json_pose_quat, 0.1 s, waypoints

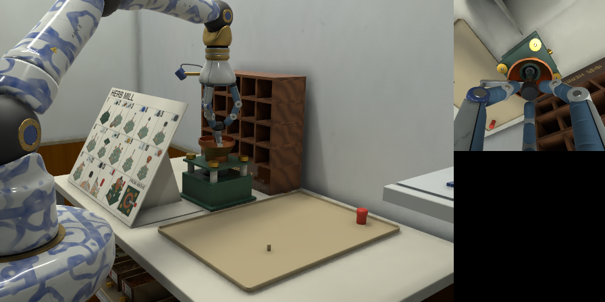R 588 205 1029, 0 -1 -100, 88 48 0, 34, tips 0 -25 146, 22 12 146, -21 12 146. Base. Camera -52 -717 1219, 57 79 -23, 81 -59 1
{"arm": {"position": [0.588, 0.205, 1.029], "rotation": [0.003, 0.512, 0.859, -0.003], "gripper": 0.034, "thumb": [0.000, -0.025, 0.146], "index": [0.022, 0.012, 0.146], "middle": [-0.021, 0.012, 0.146]}, "base": [0.000, 0.000, 0.000]}

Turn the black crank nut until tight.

{"arm": {"rotation": [0.000, 0.283, 0.959, -0.003], "thumb": [0.000, -0.024, 0.146], "index": [0.022, 0.012, 0.147]}, "base": [0.000, -0.001, 0.000]}
